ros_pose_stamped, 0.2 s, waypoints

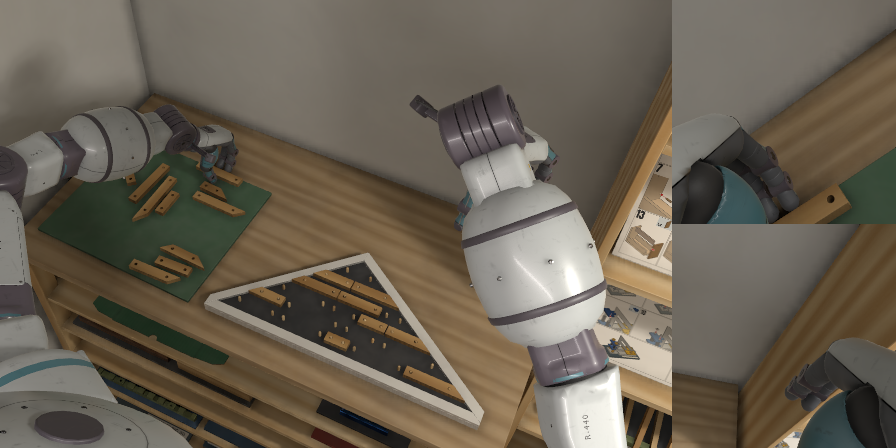R 716 59 568, 0 0 -100, 100 0 0, 119, tips 21 -14 152, 30 130 154, 6 130 155. L 656 802 29, -1 0 -100, -93 -38 1, 29, tips 21 -34 153, 34 -82 155, 9 -83 154. Base. Camera 54 -342 1391, 41 48 -78, 78 -62 3
right_pose: {position: {x: 0.7158, y: 0.0592, z: 0.5677}, orientation: {x: -0.707, y: -0.707, z: -0.001, w: 0.002}}
right_gripper: {position: 0.1190}
right_thumb: {thumb_x: 0.0213, thumb_y: -0.0136, thumb_z: 0.1519}
right_index: {index_x: 0.0299, index_y: 0.1296, index_z: 0.1536}
right_middle: {middle_x: 0.0057, middle_y: 0.1303, middle_z: 0.1545}
left_pose: {position: {x: 0.6557, y: 0.8018, z: 0.0291}, orientation: {x: 0.830, y: -0.558, z: -0.003, w: 0.001}}
left_gripper: {position: 0.0286}
left_thumb: {thumb_x: 0.0210, thumb_y: -0.0337, thumb_z: 0.1530}
left_index: {index_x: 0.0336, index_y: -0.0823, index_z: 0.1546}
left_middle: {middle_x: 0.0091, middle_y: -0.0830, middle_z: 0.1542}
base: {forward: 0.0000, left: 0.0000, turn_left: 0.000}

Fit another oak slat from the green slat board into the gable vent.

right_pose: {position: {x: 0.7162, y: 0.0602, z: 0.5683}, orientation: {x: -0.707, y: -0.707, z: -0.001, w: 0.001}}
left_pose: {position: {x: 0.6562, y: 0.8028, z: 0.0261}, orientation: {x: 0.830, y: -0.558, z: -0.003, w: -0.002}}
left_gripper: {position: 0.0246}
left_thumb: {thumb_x: 0.0220, thumb_y: -0.0367, thumb_z: 0.1530}
left_index: {index_x: 0.0336, index_y: -0.0793, index_z: 0.1546}
left_middle: {middle_x: 0.0092, middle_y: -0.0800, middle_z: 0.1542}
